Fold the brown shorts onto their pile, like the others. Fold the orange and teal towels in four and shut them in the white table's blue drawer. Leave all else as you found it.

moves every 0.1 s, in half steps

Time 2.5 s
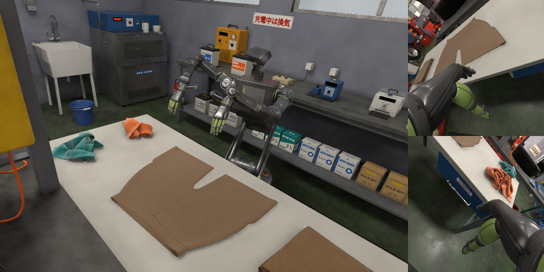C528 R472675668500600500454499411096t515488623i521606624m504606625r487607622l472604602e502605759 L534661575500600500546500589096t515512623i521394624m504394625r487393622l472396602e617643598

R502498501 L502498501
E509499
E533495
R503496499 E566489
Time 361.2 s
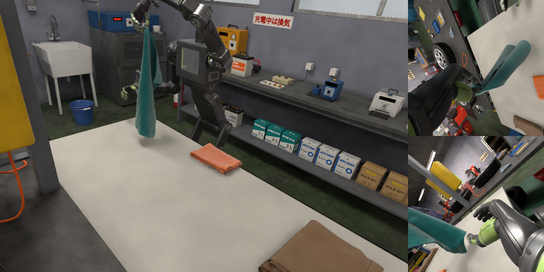C528 R401636630550503413413495450046t515516624i521577625m504578626r488579622l473581610e457654730 L435537581543563436583444500000t515453622i521446625m504445624r488450622l473448609e501517592

hold
hold
hold
hold
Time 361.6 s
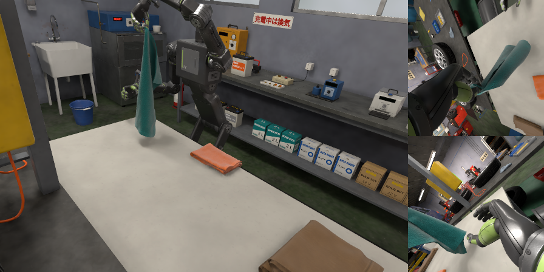C528 R401636630550503413413495450046t515516624i521577625m504578626r488579622l473581610e457654730 L435537581543563436583444500000t515453622i521446625m504445624r488450622l473448609e501517592

hold
hold
hold
hold
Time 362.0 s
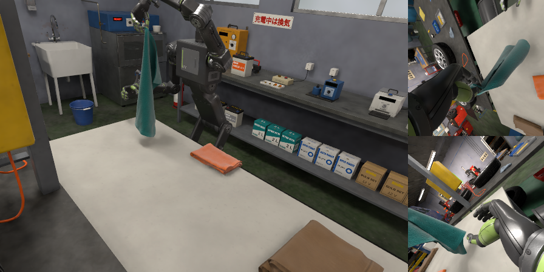C528 R401636630550503413413495450046t515516624i521577625m504578626r488579622l473581610e457654730 L435537581543563436583444500000t515453622i521446625m504445624r488450622l473448609e501517592

hold
hold
hold
R505486496499500498500 L504498502500502503500
R507474492 L506496501497504505500
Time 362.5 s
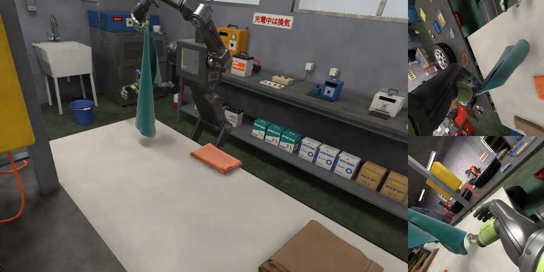C528 R401634629550502413413495450046t515516624i521577625m504578626r488579622l473581610e457654730 L435537581542564435584445500000t515453622i521446625m504445624r488450622l473448609e502517592

R508464488499498498500 L507496499493504511500
R509456485499498498500 L506496501492504512500
R509450482497498497500 L506496501490506513500
R509448482496498498500 L506496501491508515500
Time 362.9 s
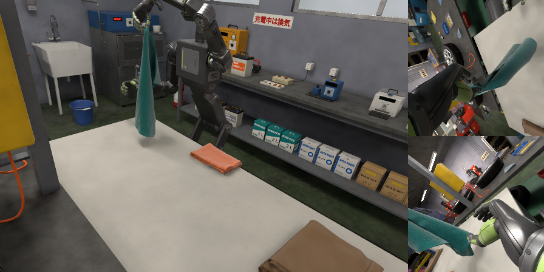C528 R402625626551500414414496449046t515516624i521577625m504578626r488579622l473581610e453654729 L435537581533562429588453500000t515453622i521446625m504445624r488450622l473448609e506516590

R511446481496498498500 L506498501491508515500
R511444481497498497500 L506498501490508516500
R511444481497498497500 L507496502490508516500e531494491
R511444481497498497500 L507496502491508515500
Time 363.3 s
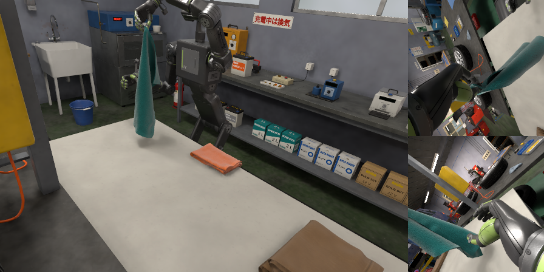C528 R404613622552498415415497448046t515516624i521577625m504578626r488579622l473581610e447654725 L435537581521560423593464497000t515453622i521446625m504445624r488450622l473448609e513516586

R511444481497498497500 L507498502491506515500
R509446482497498497500 L506498501490506516500
R509444482497498497500 L506496501488508514500
R511446481497498497500 L506496501488508514500
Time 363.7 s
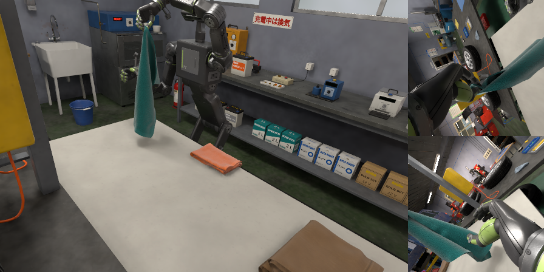C528 R406601618554495416416498446046t515516624i521577625m504578626r488579622l473581610e441654718 L435536581510556418596474494000t515453622i521446625m504445624r488450622l473448609e518515584

R511444481496498498500 L506498501491508515500
R511446481497498497500e477496452 L507498499491508515500
R512446483497498497500 L506498501490506516500
R512444483497498497500 L506498501490506516500
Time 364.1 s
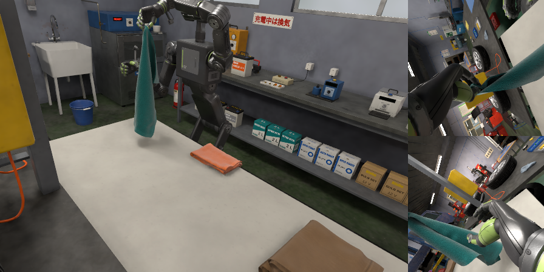C528 R408589614555492417416499445046t515516624i521577625m504578626r488579622l473581610e435653708 L435536580499550414598485490000t515453622i521446625m504445624r488450622l473448609e523516581

R510448484497498497500 L506498501490506513500
R509454485 L504498502492506512500
R507464489497500497500 L504498502493506511500
R507470492e479490486 L504498502495504507500
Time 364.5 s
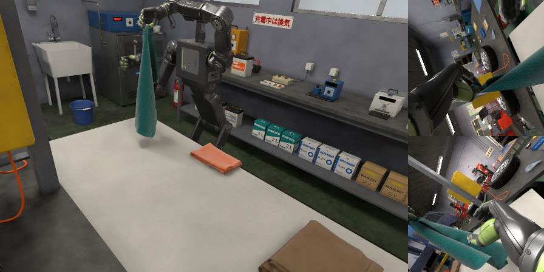C528 R410581611555489417417501445046t515516624i521577625m504578626r488579622l473581610e430651700 L436536580491545411599492486000t515453622i521446625m504445624r488450622l473448609e527517579

R505482496 L504498502497502503500
hold
hold
hold
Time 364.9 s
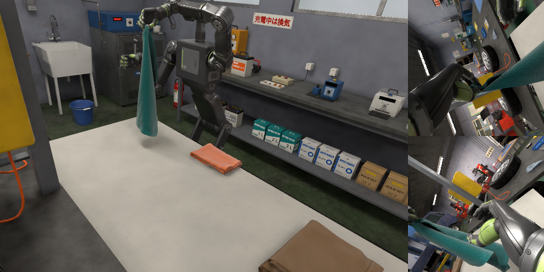C528 R410579611555489417417501445046t515516624i521577625m504578626r488579622l473581610e427650699 L436536580491544411599493486000t515453622i521446625m504445624r488450622l473448609e527517578

hold
hold
hold
hold
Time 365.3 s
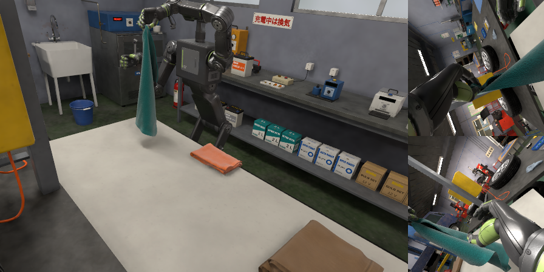C528 R410579611555489417417501445046t515516624i521577625m504578626r488579622l473581610e428650699 L436536580491544411599493486000t515453622i521446625m504445624r488450622l473448609e527517578

hold
hold
hold
hold
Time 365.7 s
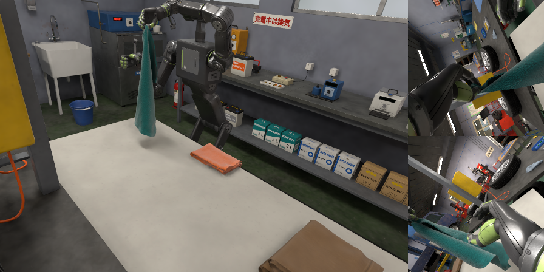C528 R410579611555489417417501445046t515516624i521577625m504578626r488579622l473581610e428650699 L436536580491544411599493486000t515453622i521446625m504445624r488450622l473448609e527517578

hold
hold
hold
hold
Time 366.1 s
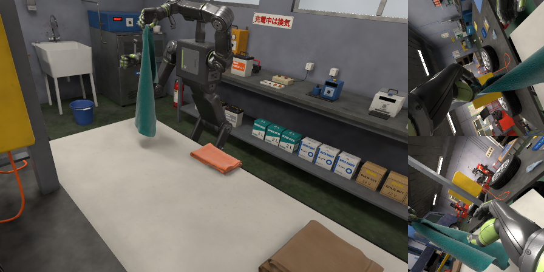C528 R410579611555489417417500445046t515516624i521577625m504578626r488579622l473581610e428650699 L436536580491544411599493486000t515453622i521446625m504445624r488450622l473448609e527517578

hold
hold
hold
hold
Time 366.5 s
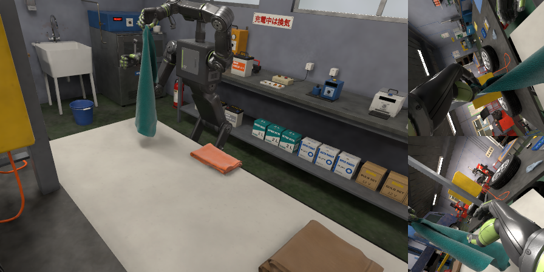C528 R410579611555489417417500445046t515516624i521577625m504578626r488579622l473581610e428650699 L436536580491544411599493486000t515453622i521446625m504445624r488450622l473448609e527517578

hold
hold
hold
hold
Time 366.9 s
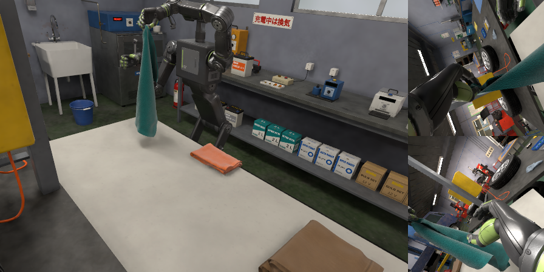C528 R410579611555489417417500445046t515516624i521577625m504578626r488579622l473581610e428650699 L436536580491544411599493486000t515453622i521446625m504445624r488450622l473448609e527517578

hold
hold
hold
hold
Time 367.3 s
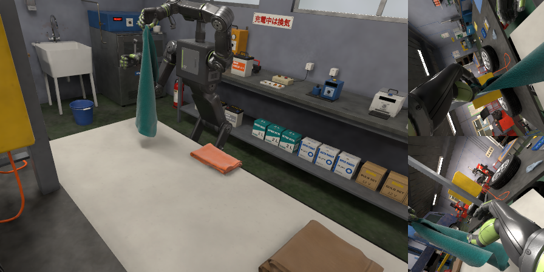C528 R410579611555489417417500445046t515516624i521577625m504578626r488579622l473581610e428650699 L436536580491544411599493486000t515453622i521446625m504445624r488450622l473448609e527517578

hold
hold
hold
hold
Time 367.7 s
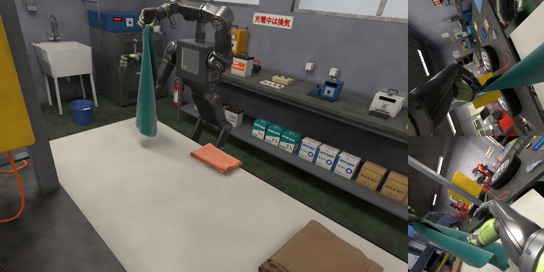C528 R410579611555489417417500445046t515516624i521577625m504578626r488579622l473581610e428650699 L436536580491544411599493486000t515453622i521446625m504445624r488450622l473448609e527517578

hold
hold
hold
hold
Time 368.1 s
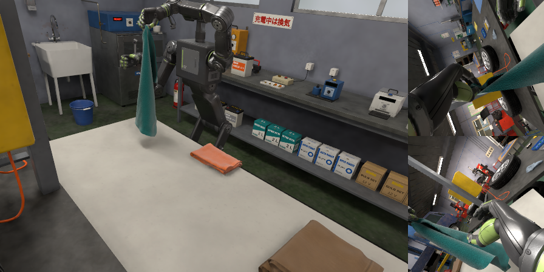C528 R410579611555489417417500445046t515516624i521577625m504578626r488579622l473581610e428650699 L436536580491544411599493486000t515453622i521446625m504445624r488450622l473448609e527517578

hold
hold
hold
hold
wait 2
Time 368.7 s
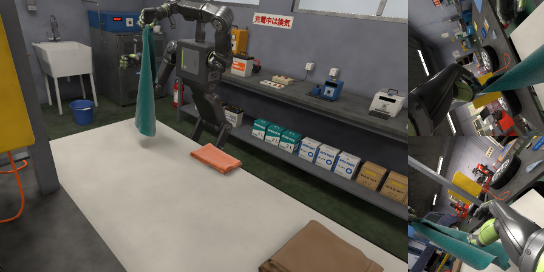C528 R410579611555489417417500445046t515516624i521577625m504578626r488579622l473581610e428650699 L436536580491544411599493486000t515453622i521446625m504445624r488450622l473448609e527517578

hold
hold
hold
hold
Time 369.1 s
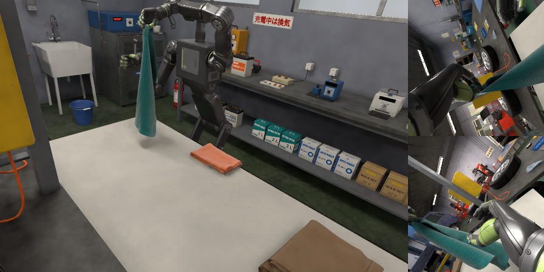C528 R410579611555489417417500445046t515516624i521577625m504578626r488579622l473581610e428650699 L436536580491544411599493486000t515453622i521446625m504445624r488450622l473448609e527517578

hold
hold
hold
hold
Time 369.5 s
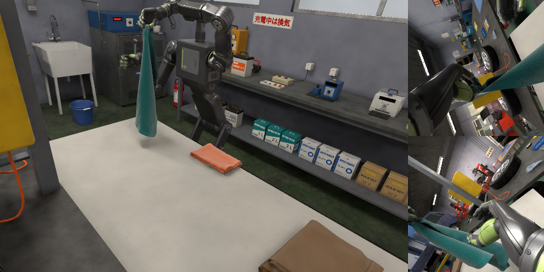C528 R410579611555489417417500445046t515516624i521577625m504578626r488579622l473581610e428650699 L436536580491544411599493486000t515453622i521446625m504445624r488450622l473448609e527517578

hold
hold
hold
hold
R499508508498502501500 L500496500501498502500
